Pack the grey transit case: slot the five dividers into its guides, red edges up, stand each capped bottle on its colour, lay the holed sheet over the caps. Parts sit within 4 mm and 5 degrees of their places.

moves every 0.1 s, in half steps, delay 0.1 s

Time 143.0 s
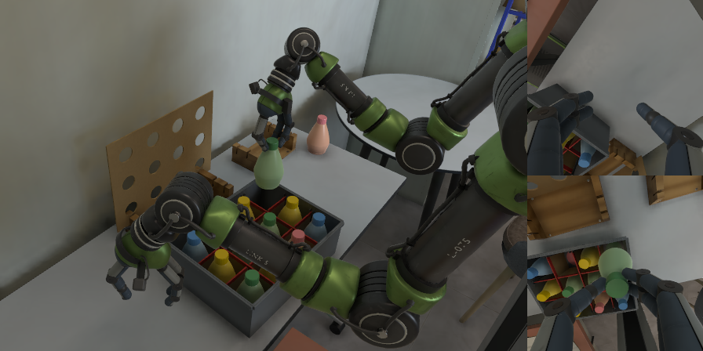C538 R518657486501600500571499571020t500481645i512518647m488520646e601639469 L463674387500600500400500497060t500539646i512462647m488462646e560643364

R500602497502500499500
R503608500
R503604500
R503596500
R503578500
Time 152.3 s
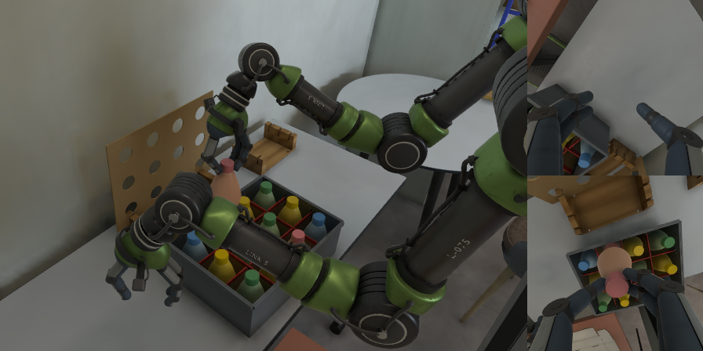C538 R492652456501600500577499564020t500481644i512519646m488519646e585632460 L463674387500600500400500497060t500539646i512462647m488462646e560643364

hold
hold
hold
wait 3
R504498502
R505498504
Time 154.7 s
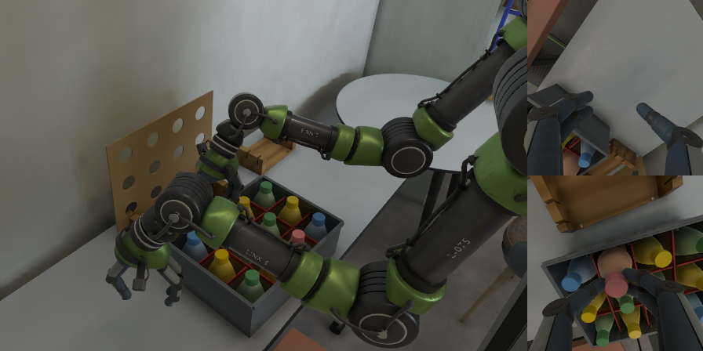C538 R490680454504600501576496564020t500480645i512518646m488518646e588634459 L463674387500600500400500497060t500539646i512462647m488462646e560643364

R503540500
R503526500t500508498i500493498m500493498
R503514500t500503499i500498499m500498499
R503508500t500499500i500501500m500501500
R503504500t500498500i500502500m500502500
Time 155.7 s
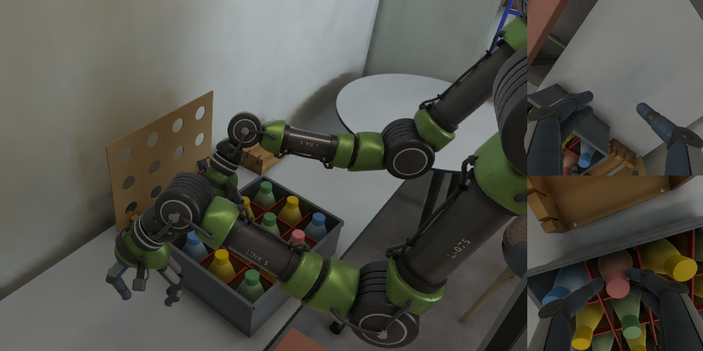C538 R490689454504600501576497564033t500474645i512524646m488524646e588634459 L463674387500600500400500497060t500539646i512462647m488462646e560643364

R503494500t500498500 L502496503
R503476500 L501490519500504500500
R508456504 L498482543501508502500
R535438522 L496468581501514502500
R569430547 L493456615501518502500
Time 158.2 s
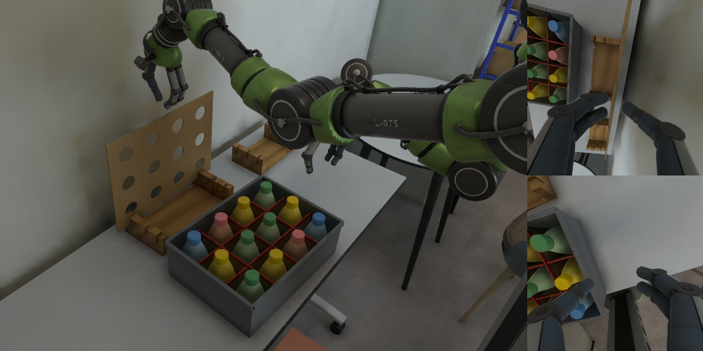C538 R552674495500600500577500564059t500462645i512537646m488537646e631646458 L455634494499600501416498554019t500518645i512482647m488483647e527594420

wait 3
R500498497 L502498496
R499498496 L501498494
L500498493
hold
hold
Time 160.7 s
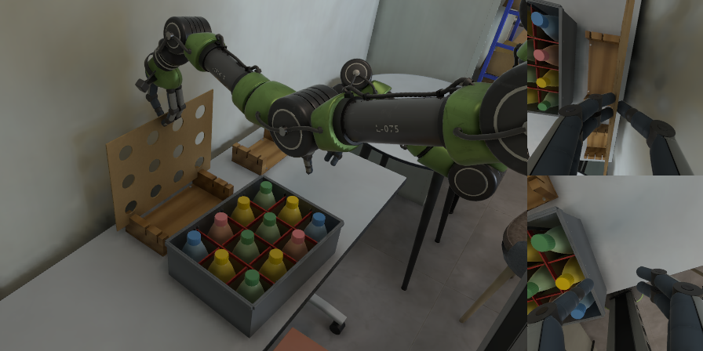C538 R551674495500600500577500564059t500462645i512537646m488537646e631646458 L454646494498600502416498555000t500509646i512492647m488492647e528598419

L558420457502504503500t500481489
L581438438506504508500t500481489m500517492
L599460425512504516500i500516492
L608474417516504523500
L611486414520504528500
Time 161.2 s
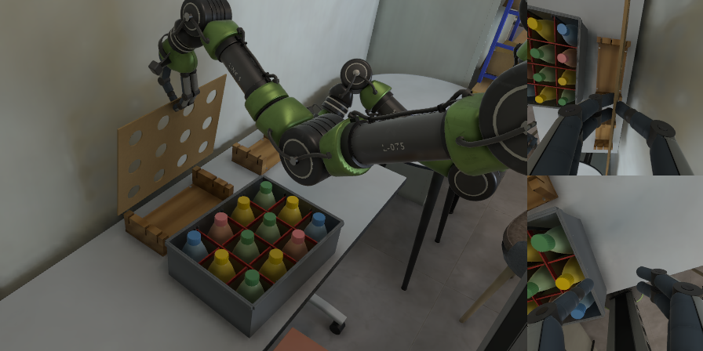C538 R551674495500600500577500564059t500462645i512537646m488537646e631646458 L465632486494600505418492557000t500507644i512493646m488493646e535611413

L611494412521504529500
L611500412521504529500
L611506412524504530500
L610512413524504530500
L610518413525504532500
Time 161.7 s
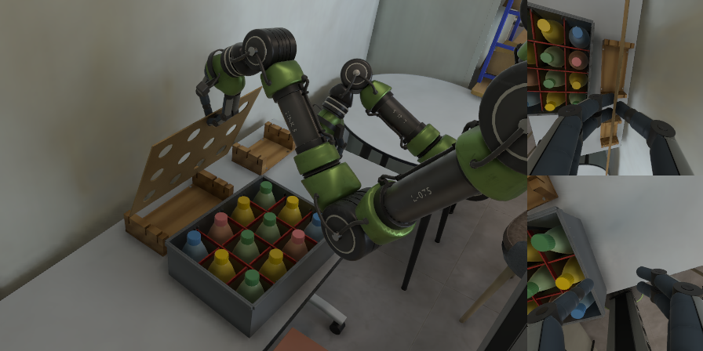C538 R551674495500600500577500564059t500462645i512537646m488537646e631646458 L486631470475595519423468556000t500507644i512493646m488493646e555634394

L607524415523504533500
L607530415523504533500
L605536416525504532500
L603540417526502533500
L602546419526502533500
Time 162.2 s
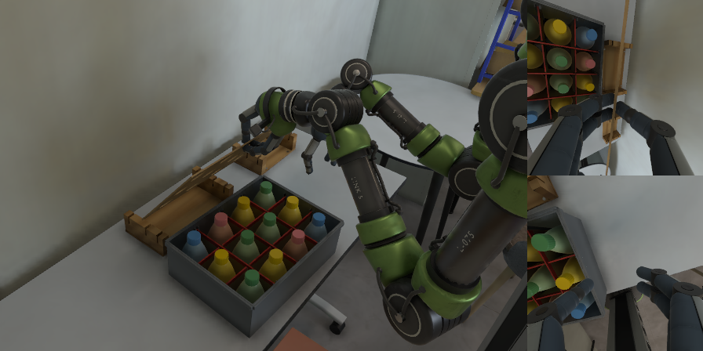C538 R551674495500600500577500564059t500462645i512537646m488537646e631646458 L506636454456583535434444550000t500507644i512493646m488493646e580646363

L598550421526504533500
L592554426524504534500
L585556433523506533500
L569546449518506526500
R502500499 L551534464515506518500
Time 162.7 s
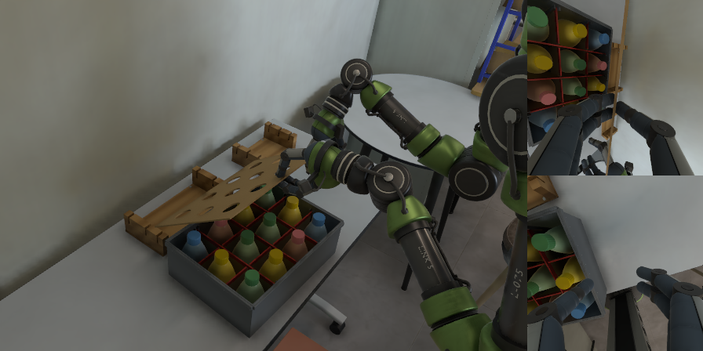C538 R551674494500600500577500564059t500462645i512537646m488537646e631646458 L524645439439564548450423539000t500507644i512493646m488493646e593640325

L531518481511504512500
L518510490
hold
hold
Lt500482490m500518491
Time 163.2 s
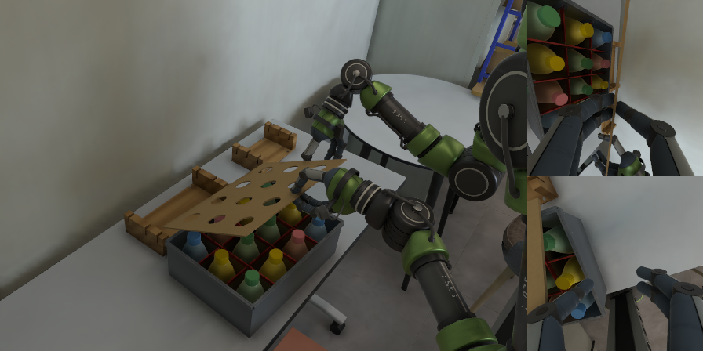C538 R551674494500600500577500564059t500462645i512537646m488537646e631646458 L531650435436555554458416535000t500507644i512493646m488493646e592635314

hold
hold
L503528498504500502500
L505558494507500503500
L510576490509500506500
L514576488510500508500
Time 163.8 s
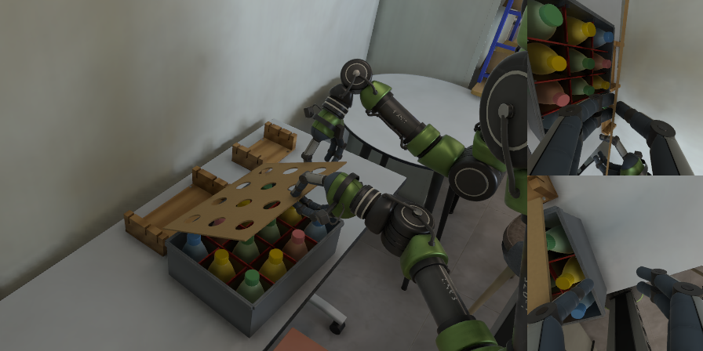C538 R551674494500600500577500564059t500462645i512537646m488537646e631646458 L531653435435554554458416534000t500507644i512493646m488493646e591635314

L518570487510500510500
L521566485510500510500
L523564484505500507500
L523566484499502498500
L520568486494502495500
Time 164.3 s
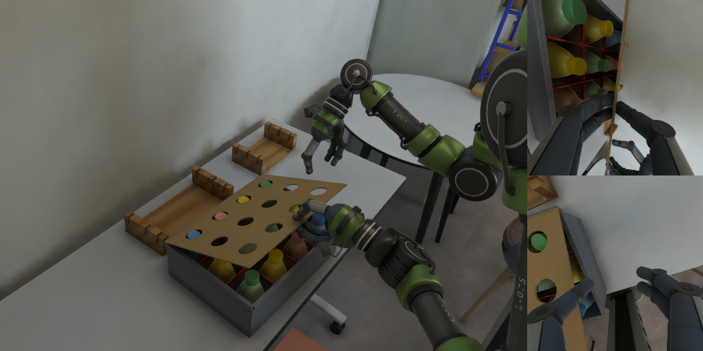C538 R551674494500600500577500564059t500462645i512537646m488537646e631646458 L534668432432547557463412528000t500507644i512493646m488493646e588635313

L515570487491502491500
L511564492490500490500
L507556493490500490500
L505542497493500490500t500483491i500517491
L503530498494500492500
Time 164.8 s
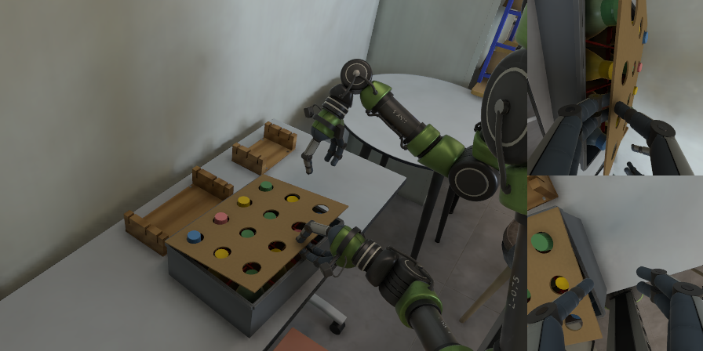C538 R551674494500600500577500564059t500462645i512537646m488537646e631646458 L537681430435553555459415533000t500506644i512492646m488492647e586635313

L502518499497500495500
hold
Lt500484492i500518491m500520489
hold
hold
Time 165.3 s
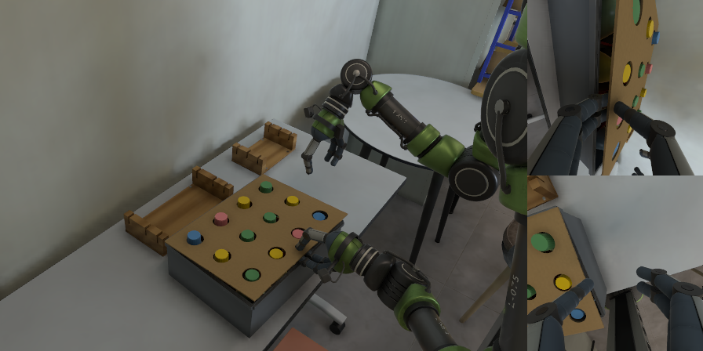C538 R551674494500600500577500564059t500462645i512537646m488537646e631646458 L537685430437556554456417535000t500506643i512492647m488492647e586635314

hold
hold
L501498502
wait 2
L500498503491500491500t500492497i500510496m500511495
L496496505486500483500t500499500i500501500m500501500
L495496506481500477500t500502500i500499500m500499500
L495496506479500473500t500500499i500501499m500501499
L495498506478502472500t500501500i500500499m500500499
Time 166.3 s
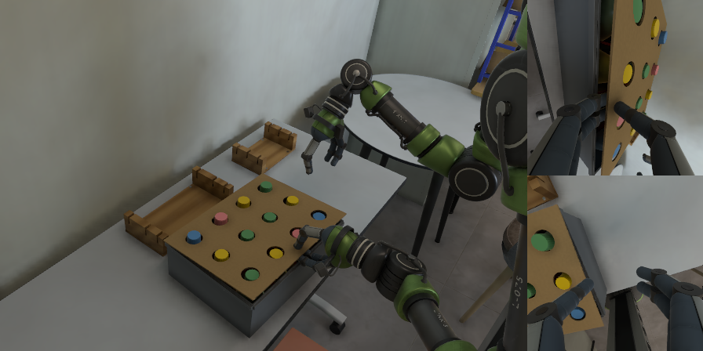C538 R551674494500600500577500564059t500462645i512537646m488537646e631646458 L536685431442565549449424541001t500507644i512489648m488489648e588635315

L495498506476502473500i500501499m500501499
L495498506476502473500t500511501i500492499m500492499
L495498506478502472500t500509502i500496499m500496499
L495498506478502472500t500519501i500487498m500487498
L495498506479502473500t500507501i500496499m500496499
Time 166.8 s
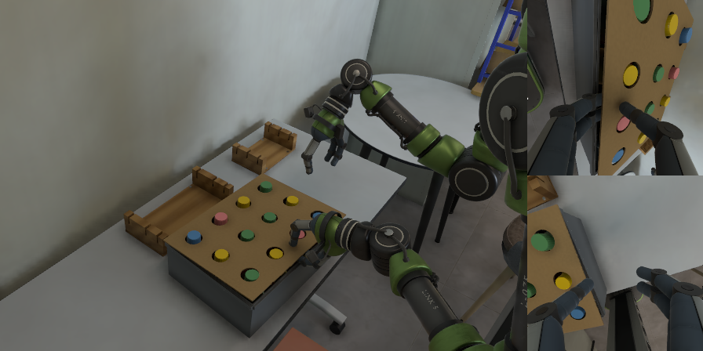C538 R551674494500600500577500564059t500462645i512537646m488537646e631646458 L535686431456582538437442552015t500516645i512484647m488484647e593637318

L497498507481502477500t500510500i500490500m500491500
L499498506482502478500t500504501i500495501m500495501
L503498500486502483500t500506501i500493501m500493501
L507498495t500504500
L512498489494500495500m500497500
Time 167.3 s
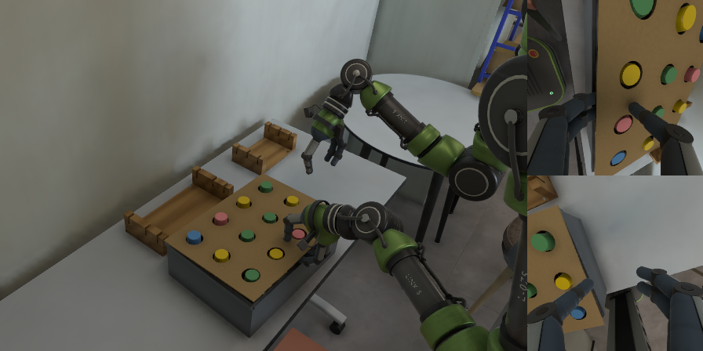C538 R551674495500600500577500564059t500462645i512537646m488537646e631646458 L534685432470591528430459558038t500528646i512473647m488473647e595640326

L517498486
L522496482
L523490481t500504500i500496500m500496500
L521474478t500509500i500491500m500491500
L516452477
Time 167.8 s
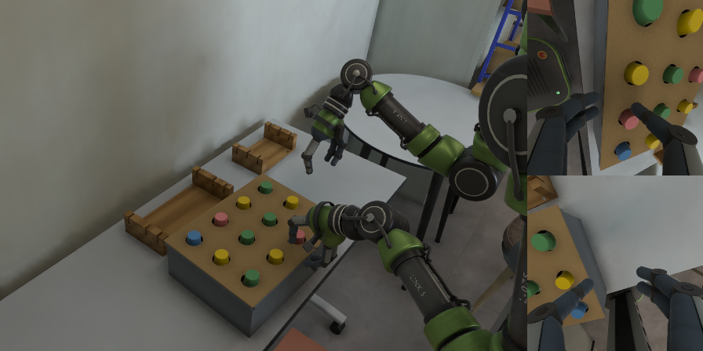C538 R551674494500600500577500564059t500462645i512537646m488537646e631646458 L538685429471592526429461559045t500532645i512470647m488469647e595639324

L504428470
L493412469
L485416469
L483432473i500499500
L489456481
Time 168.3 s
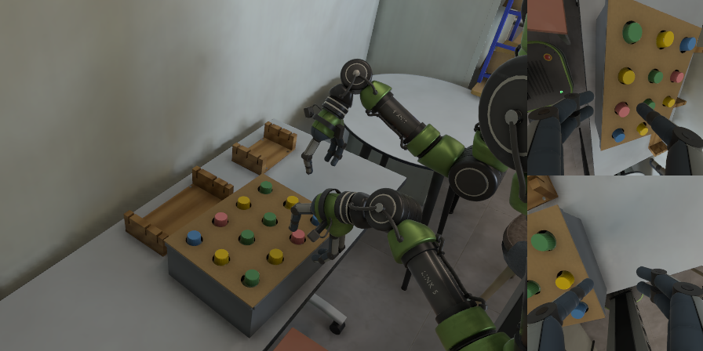C538 R551674494500600500577500564059t500462645i512537646m488537646e631646458 L537671424471592526429461559059t500539645i512463647m488462647e598637320

hold
hold
hold
hold
hold
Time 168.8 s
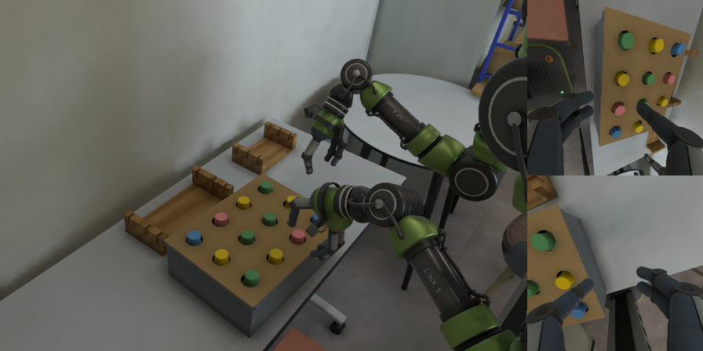C538 R551674494500600500577500564059t500462645i512537646m488537646e631646458 L536667422471592526429461559059t500539645i512462647m488462647e600636320

hold
hold
hold
hold
hold
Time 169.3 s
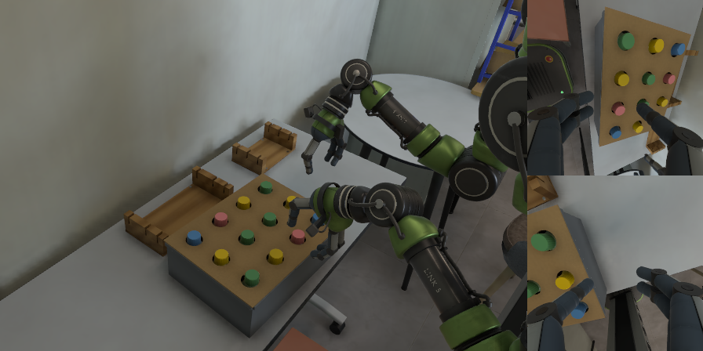C538 R551674494500600500577500564059t500462645i512537646m488537646e631646458 L536667422471592526429461559059t500539645i512462647m488462647e600636320

done
